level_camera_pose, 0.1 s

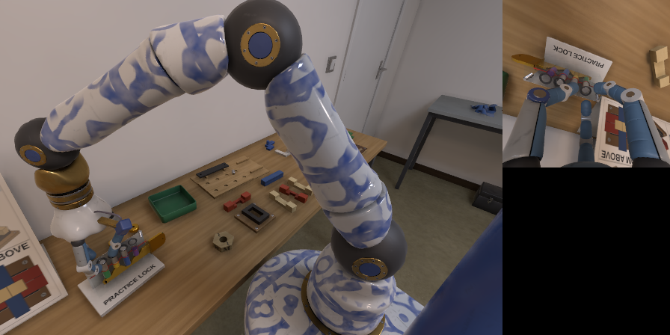R -278 430 321, 1 100 0, -73 1 -68, 27, tips 0 -22 146, 18 11 146, -19 11 146. Base. Camera 529, 3 54 84, 100 -5 0
R431608330501600500427501432027t500500500i500500500m500500500 B500500500

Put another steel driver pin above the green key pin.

R431604330501600500427501432016t500506498i493496497m508496497
